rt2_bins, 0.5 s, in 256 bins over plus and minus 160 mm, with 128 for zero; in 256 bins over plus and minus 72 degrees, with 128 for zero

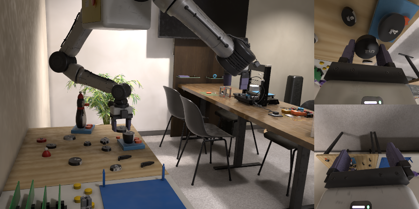R 536 -104 1135, 0 0 -100, 0 -100 0, 94. L 84 138 912, 0 0 -100, 100 -1 0, 56. Base. Camera -377 -1110 1323, 45 87 -22, 89 -45 4

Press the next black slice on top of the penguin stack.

0 128 128 128 128 128 128 0 164 154 133 128 128 121 128 128 128 128
